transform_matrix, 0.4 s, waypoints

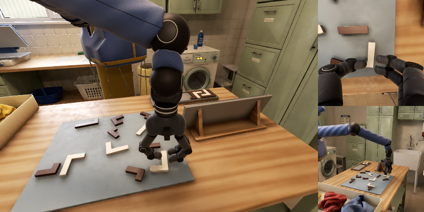R 955 -282 43, 0 0 -100, 57 82 0, 19, tips 0 -22 158, 15 20 160, -15 20 160. Camera 1202 -487 430, -69 51 -52, 60 80 -1
matrix: -0.822 0.569 -0.001 0.955 0.569 0.822 -0.005 -0.282 -0.002 -0.005 -1.000 0.043; gripper: 0.019; thumb: 0.000 -0.022 0.158; index: 0.015 0.020 0.160; middle: -0.015 0.020 0.160

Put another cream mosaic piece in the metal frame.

matrix: -0.817 0.576 -0.002 0.955 0.576 0.817 -0.004 -0.282 -0.001 -0.004 -1.000 0.017; gripper: 0.018
